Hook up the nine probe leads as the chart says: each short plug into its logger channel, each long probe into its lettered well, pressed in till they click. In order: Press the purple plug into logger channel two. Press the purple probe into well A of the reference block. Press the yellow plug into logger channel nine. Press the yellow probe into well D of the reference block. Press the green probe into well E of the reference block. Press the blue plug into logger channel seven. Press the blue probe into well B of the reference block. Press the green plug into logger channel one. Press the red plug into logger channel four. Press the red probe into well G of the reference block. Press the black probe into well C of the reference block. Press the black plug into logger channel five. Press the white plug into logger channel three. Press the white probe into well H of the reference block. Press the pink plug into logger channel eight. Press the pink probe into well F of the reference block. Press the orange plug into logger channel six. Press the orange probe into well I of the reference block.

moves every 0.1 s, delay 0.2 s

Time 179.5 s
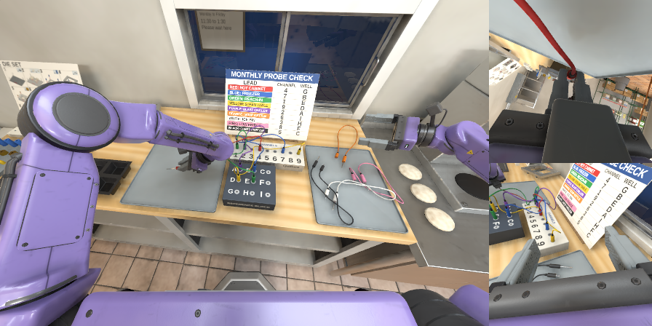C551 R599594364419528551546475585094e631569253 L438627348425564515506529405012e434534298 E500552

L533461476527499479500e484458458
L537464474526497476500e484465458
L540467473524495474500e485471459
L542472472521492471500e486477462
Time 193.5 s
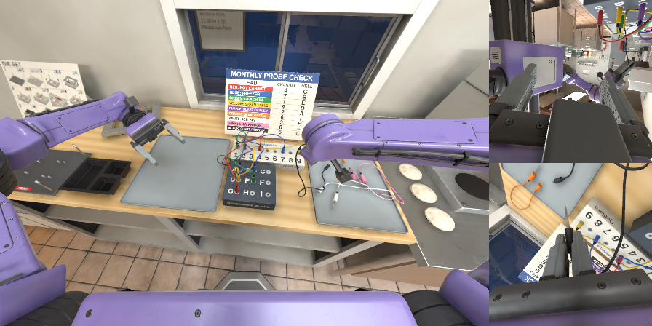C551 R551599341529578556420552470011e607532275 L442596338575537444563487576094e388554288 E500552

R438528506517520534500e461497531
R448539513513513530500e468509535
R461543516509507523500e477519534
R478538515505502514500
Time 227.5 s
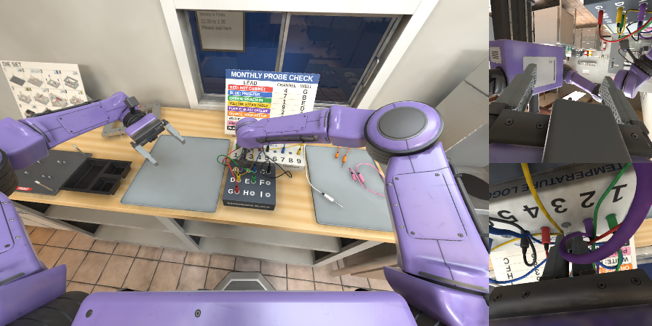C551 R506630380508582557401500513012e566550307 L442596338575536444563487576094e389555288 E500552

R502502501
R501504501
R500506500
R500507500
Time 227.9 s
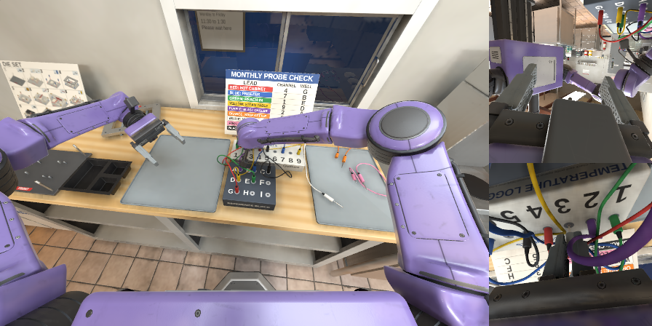C551 R507631380508582557401500513012e566550307 L442596338575536444563487576094e389555288 E500552

hold
hold
hold
hold
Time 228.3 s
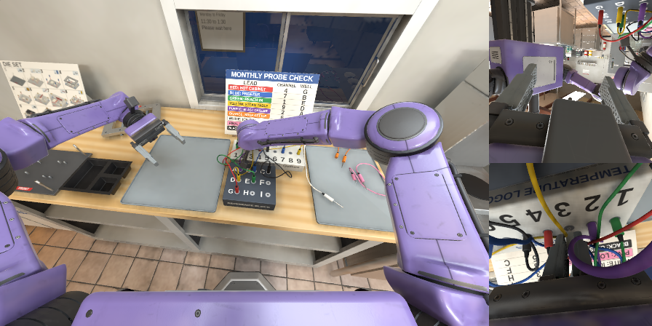C551 R507632380508581558401500514012e566550307 L442596338575536444563487576094e389555288 E500552

R500507500
R500511500
R500513500
R500513500
R500513500
R500513500
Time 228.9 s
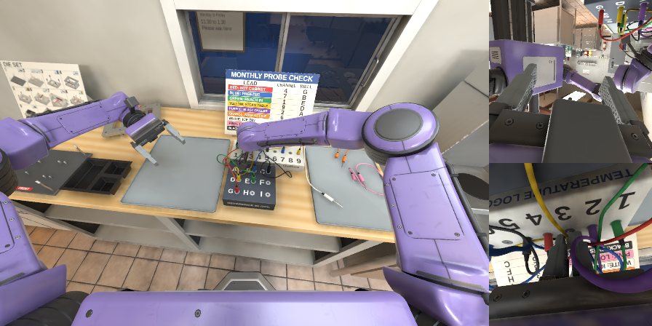C550 R507634380508581559401500514012e565551308 L442596338575536444563487576094e389555289 E500552

hold
hold
R500506500
R500503500498500500510e503504501
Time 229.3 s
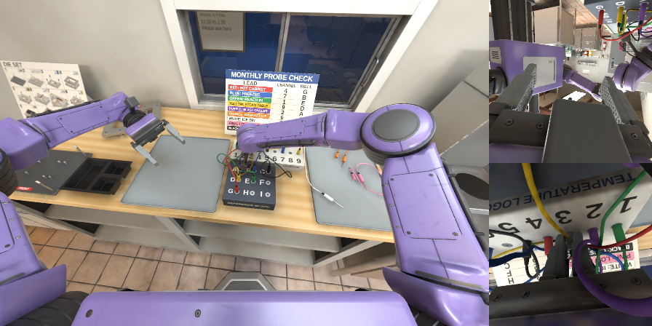C550 R507635380508581559401500514012e565551308 L442596338575536444563487576094e389555289 E500552

R500501500498500500509
R500499501
hold
hold
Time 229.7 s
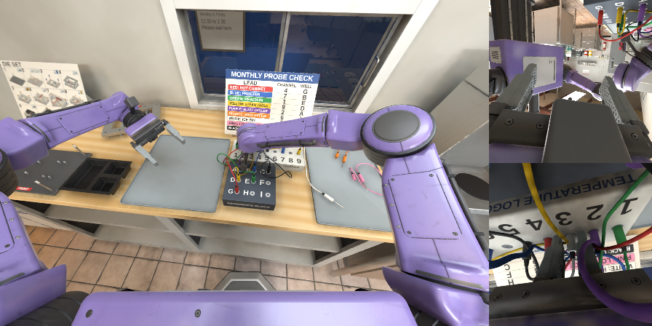C551 R507635379508582557401500514020e565552307 L442596338575536444563487576094e389554288 E500552

hold
hold
hold
hold
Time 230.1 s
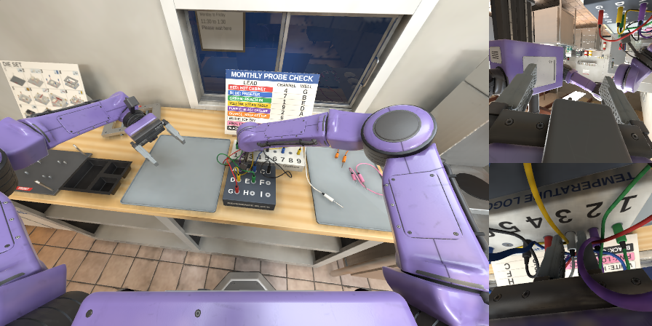C551 R507635380508582557401500514020e566552307 L442596338575536444563487576094e389555288 E500552

hold
R500496497
R499492494
R498484489
R498476484500499500506
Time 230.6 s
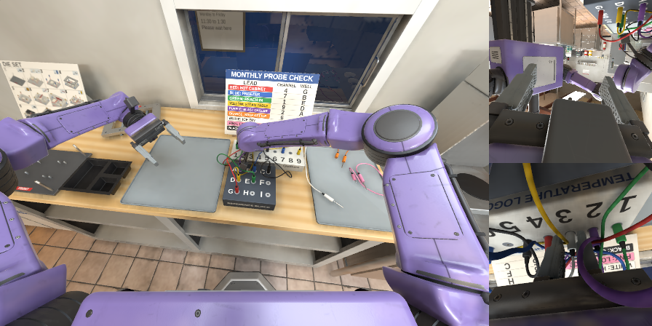C551 R507633379508582557401500514020e566551307 L442596338575536444563487576094e389555288 E500552

R502465478498498498500e512476488
R510459474495496495500e517473485
R525459470488492488500e524475483
R540463468482488483500e529479483
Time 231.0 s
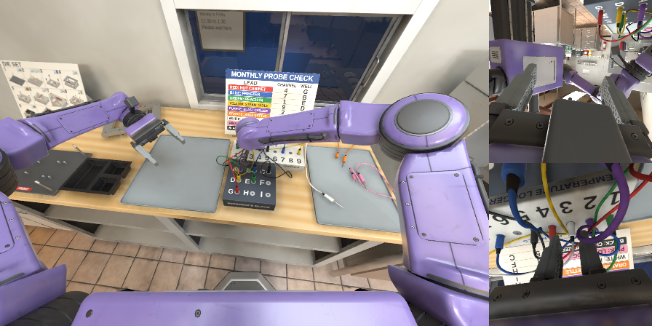C551 R509620370509583555401504510026e570543303 L442596338575536444563487576094e389554288 E500552

R552473466476485480500e531486484
R556481467474484480500e529491486
R556489468472484482500e525496489
R554493470471485483500e520499491
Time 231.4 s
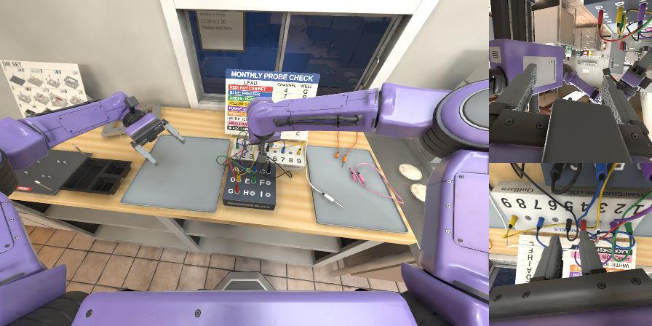C551 R523612360519591537403524491026e581537297 L442596338575536444563487576094e389554288 E500552

R552498471470486485500e515502494
R551501473470487486500e511503497
R548503475469487487500e507504500
R546506476469488488500e503506503
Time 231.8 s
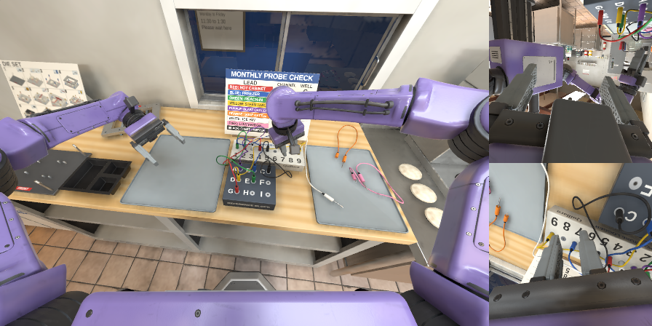C551 R542610350533594509413534464026e588537294 L442596338575536444563487576094e389554288 E500552

R542508477468489490500e499508505
R539510479468490491500e495508507
R535513481468491492500e490511511
R531515484468492493500e486513514
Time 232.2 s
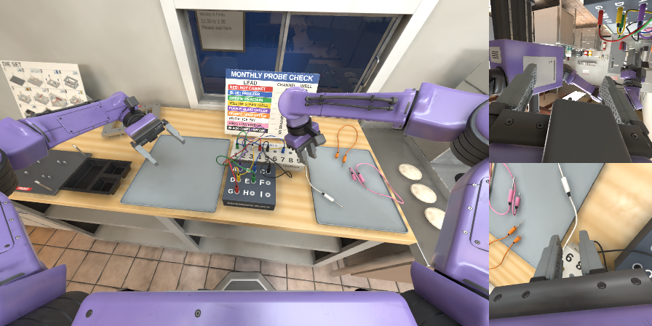C551 R557612342545587480424525440026e589539295 L442596338575536444563487576094e389554288 E500552

R524517487470494494500e482516516
R517517490474495495500
R510515493481497497500
R505512496488498498500
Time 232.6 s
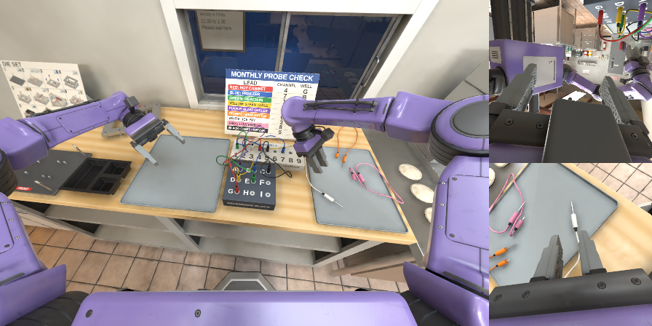C551 R567618337554571455431506428026e583544300 L442596338575536444563487576094e389554288 E500552

R502507498494499499500
hold
hold
hold
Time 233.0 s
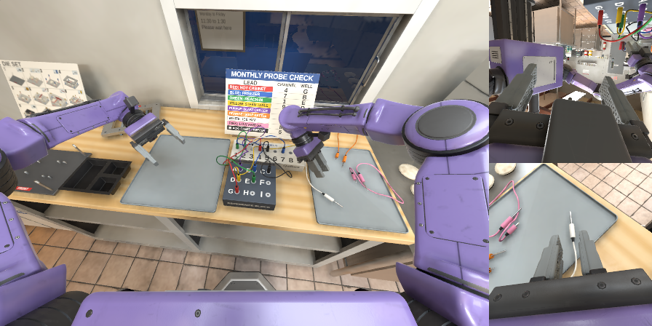C551 R568621336556565448432499426026e580547303 L442596338575536444563487576094e389554288 E500552

R508501493
R516505486500501500500
R524517479500502499500
R527530477e531515493
R523540481e526524498
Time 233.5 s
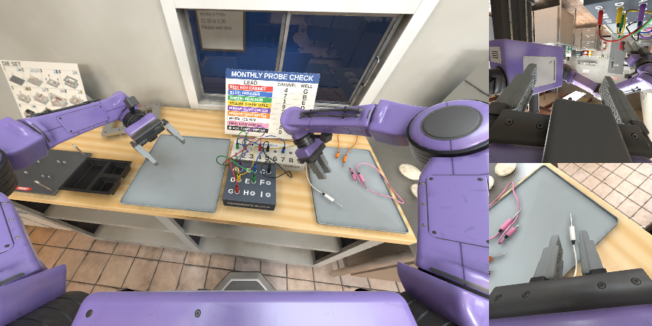C551 R571622333556565448432499427026e585547301 L442596338575536444563487576094e389554288 E500552

R515542488500501500500e518527501
R507537494e509526504
R503530497e504521504
R501523498501500500500
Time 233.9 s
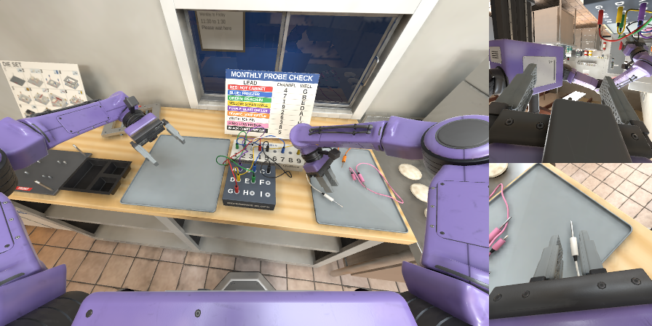C551 R578636327555564447431500428026e592556301 L442596338575536444563487576094e388554288 E500552

R501517499
R500512500
R500507500
R500504500
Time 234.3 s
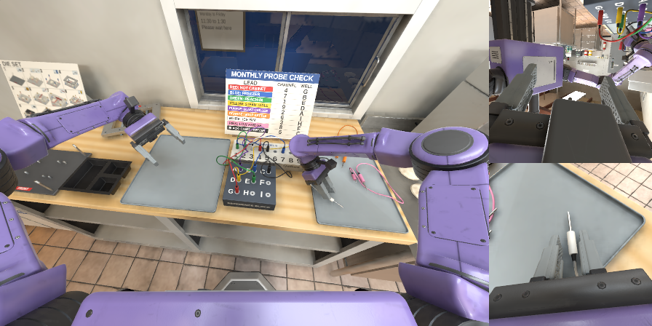C551 R579645326555564447430500428026e592560302 L442596338575536444563487576094e389554288 E500552

hold
hold
R500500500500500500473
hold
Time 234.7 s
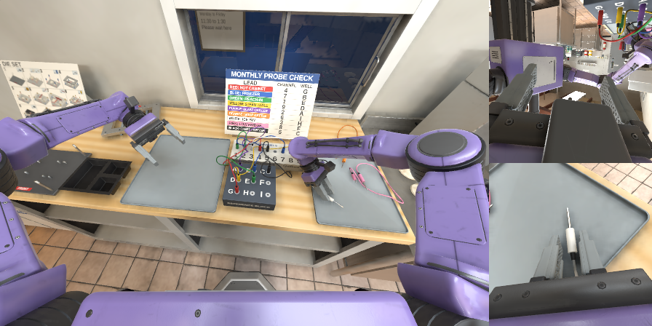C551 R579645326555564447431500428026e592561302 L442596338575536444563487576094e389554288 E500552

hold
hold
hold
hold
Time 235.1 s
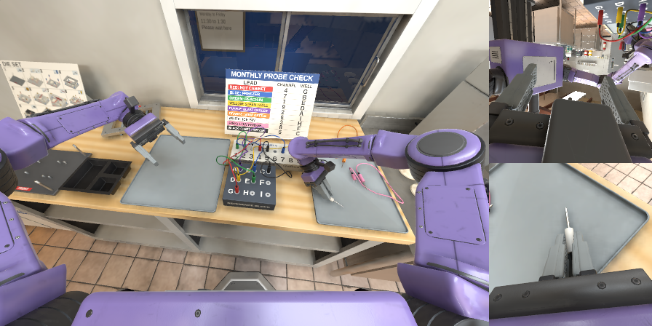C551 R579645326555564447431500428012e592561302 L442596338575536444563487576094e389554288 E500552

hold
R500496500
R500489500501500500500
R496475500508501500500
R491460499517502501500e517467481
R481448498526504501500e521458472
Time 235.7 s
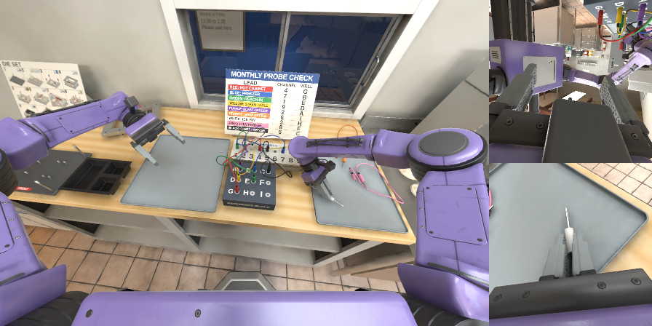C551 R579642326555566449431502428012e593558301 L442596338575536444563487576094e389554288 E500552

R471441495531506502500e519456468
R461440494533508504500e512456468
R454442493533509505500e506458469
R450447492532510507500e500463472
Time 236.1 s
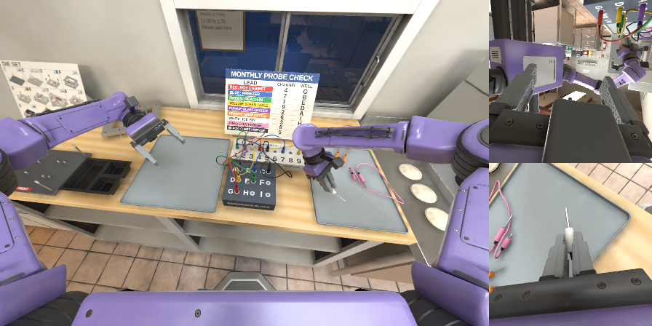C551 R572625325552580469427522435012e600542291 L442596338575536444563487576094e389554288 E500552

R446452492532510508500e495466475
R443459491532511511500e491469479
R440465491531511512500e486471483
R439473491531512514500e482474487
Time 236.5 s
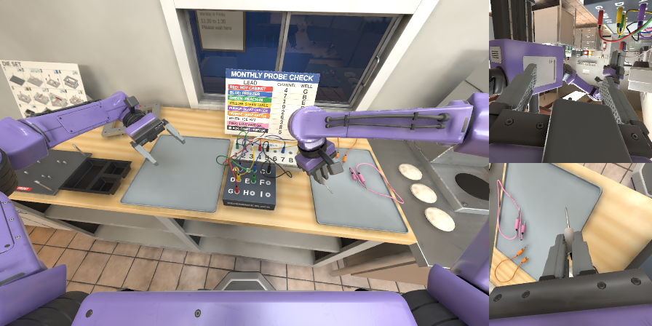C551 R554606323542591499418538457012e599530281 L442596338575536444563487576094e389554288 E500552

R438481492530512516500e477476490
R437491493529512518500e472479494
R438501495529512519500e466481497
R440515499528511521500e458484503
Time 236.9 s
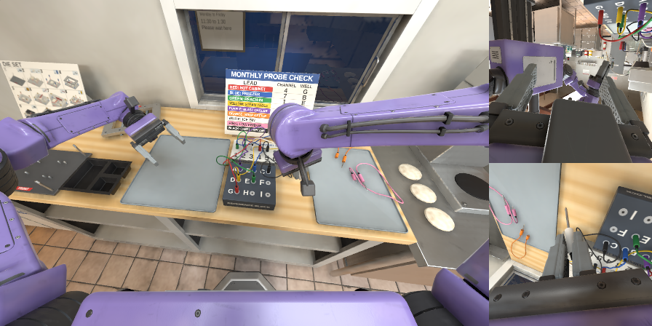C551 R532597320529591529407534484012e590521277 L442596338575536444563487576094e389555288 E500552

R444527502527510522500e451487507
R455539506522508520500e450495514
R468544509516505516500e453504518
R482540510509503510500e466509519
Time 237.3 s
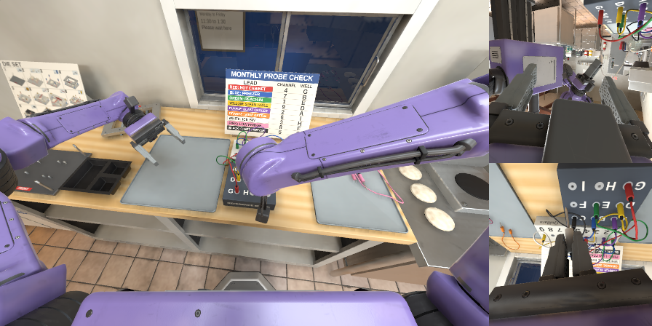C551 R512603320514582556401513507012e573516279 L442596338575536444563487576094e389554288 E500552

R492530509
R498519507501500502500
R499511504
hold
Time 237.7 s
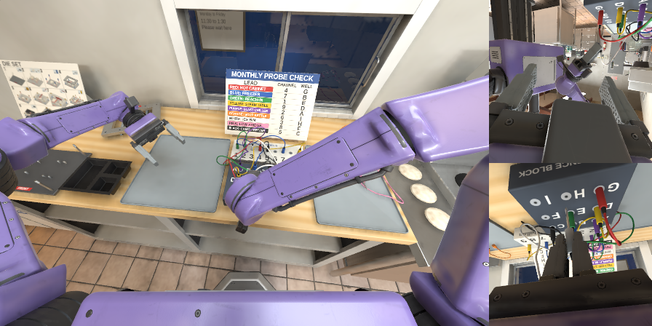C551 R505616323508577564401501511012e564518285 L442596338575536444563487576094e389554288 E500552

hold
hold
hold
hold
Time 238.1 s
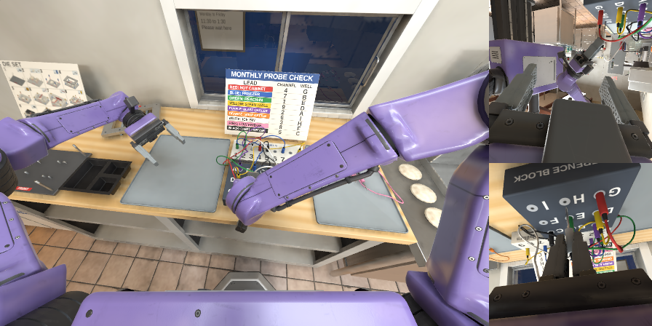C551 R505618324507576564401500511012e563519286 L442596338575536444563487576094e389554288 E500552

R501503499
R501505498
R501507498
R500507499
R500508500
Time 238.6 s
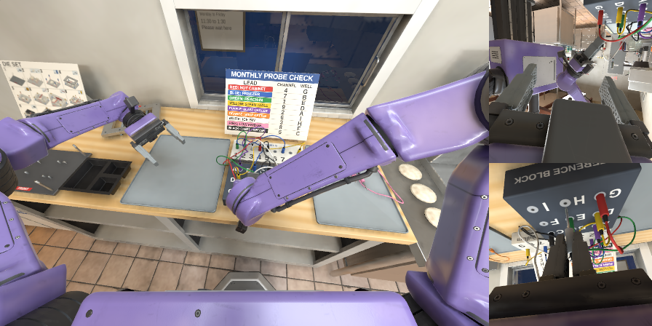C551 R505619323507577564401500511012e562519286 L442596338575536444563487576094e389554288 E500552

R500507500
R501505500
hold
hold
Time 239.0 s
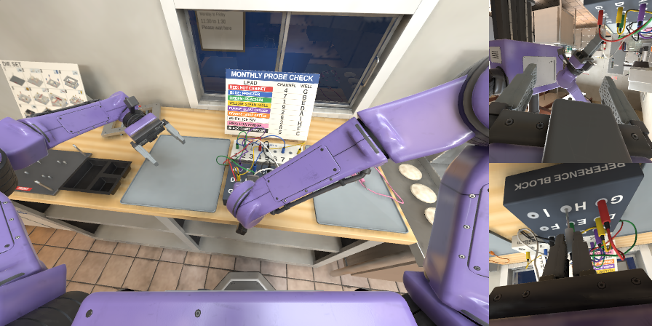C551 R505622323507576564401500511012e561520287 L442596338575536444563487576094e389554288 E500552

hold
R500508499
R500517499
R500523499e487512512
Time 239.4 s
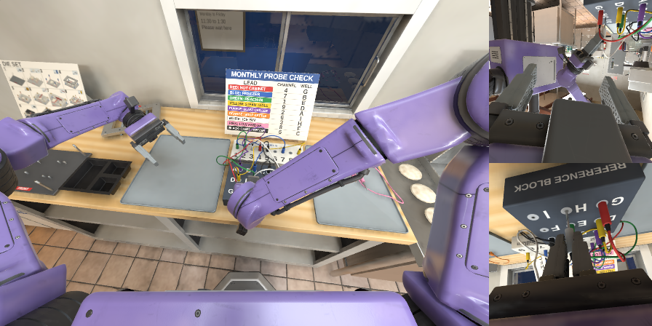C551 R505624323507576564401500511012e560520287 L442596338575536444563487576094e389554288 E500552

R500524500
R500522500
R500520500
R500514500
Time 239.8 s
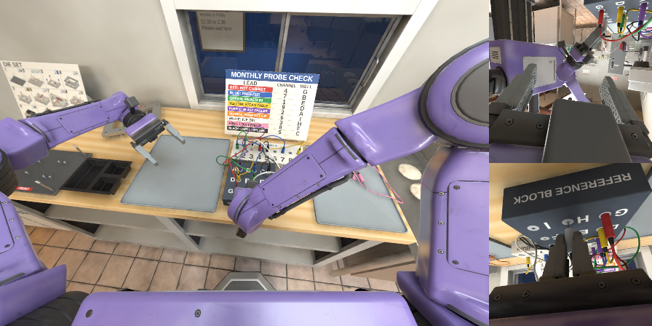C550 R505629324507575565401500511012e556524291 L442596338575536444563487576094e389555289 E500552

hold
hold
hold
R500506499
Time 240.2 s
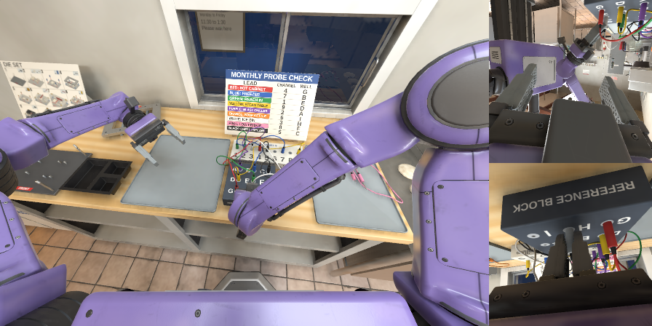C550 R505631324507575566401500511012e554525292 L442596338575536444563487576094e389555289 E500552

R500503499497500501510
R500501499497500501509
R500500500
R500497500499500500500
